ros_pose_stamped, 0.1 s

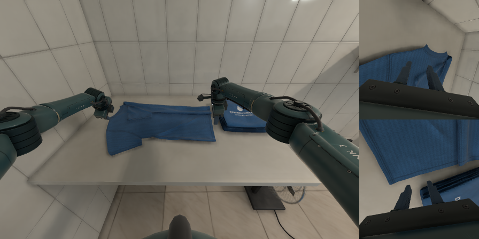R 684 -193 892, 18 -10 -98, 98 -7 19, 40. L 734 409 888, 54 21 -81, 84 -9 54, 39. Base. Head 0 36. Camera 117 0 1302, 81 0 -59, 0 -100 0
right_pose: {position: {x: 0.6841, y: -0.1932, z: 0.8918}, orientation: {x: 0.732, y: 0.673, z: 0.035, w: 0.098}}
right_gripper: {position: 0.0400}
left_pose: {position: {x: 0.7338, y: 0.4093, z: 0.8885}, orientation: {x: 0.681, y: 0.665, z: 0.282, w: 0.119}}
left_gripper: {position: 0.0387}
base: {forward: 0.0000, left: 0.0000, turn_left: 0.000}
head: {pan: 0.001, tilt: 0.629}

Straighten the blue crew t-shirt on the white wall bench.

right_pose: {position: {x: 0.6748, y: -0.1912, z: 0.8913}, orientation: {x: 0.733, y: 0.674, z: 0.027, w: 0.091}}
right_gripper: {position: 0.0483}
left_pose: {position: {x: 0.7146, y: 0.4004, z: 0.8882}, orientation: {x: 0.692, y: 0.664, z: 0.263, w: 0.103}}
left_gripper: {position: 0.0479}
base: {forward: 0.0001, left: 0.0000, turn_left: 0.000}
head: {pan: 0.003, tilt: 0.629}
